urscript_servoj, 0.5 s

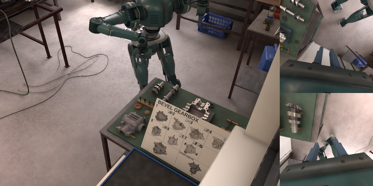R joints 122 66 -124 124 -82 80 89, 366 -282 1004, 0 -1 -100, -58 -81 1, 50. L joints 135 20 -107 77 -49 99 -81, 447 80 1260, 0 -1 -100, -70 71 -1, 22. Torso joints 425. Base. Camera 1675 -962 2157, -65 32 -69, 46 89 -1
servoj([2.1260, 1.1479, -2.1700, 2.1632, -1.4363, 1.3895, 1.5570]) # right
rq_move(140) # right
servoj([2.3510, 0.3404, -1.8663, 1.3518, -0.8586, 1.7249, -1.4073]) # left
rq_move(204) # left
set_torso([0.425])
set_base([0.000, 0.000, 0.0000])

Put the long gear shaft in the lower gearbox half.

servoj([2.1248, 1.1450, -2.1697, 2.1609, -1.4354, 1.3888, 1.5571]) # right
servoj([2.3497, 0.3411, -1.8670, 1.3504, -0.8594, 1.7246, -1.4093]) # left
set_base([0.050, 0.040, -0.0654])
